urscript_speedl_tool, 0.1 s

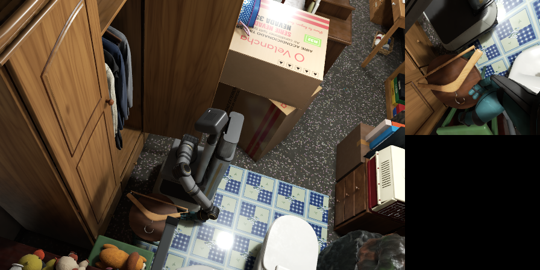R 188 1927 621, -99 14 2, 14 99 0, 40, tips 13 13 105, 18 66 105, 3 66 105. Camera 2543, 14 84 53, 99 -16 0

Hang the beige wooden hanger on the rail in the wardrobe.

speedl(in_tool([0.001, 0.101, 0.022, 0.00, 0.00, 0.00]), a=5)
rq_move(128)
set_thumb([0.000, 0.000, 0.000])
set_index([0.000, 0.000, 0.000])
set_middle([0.000, 0.000, 0.000])
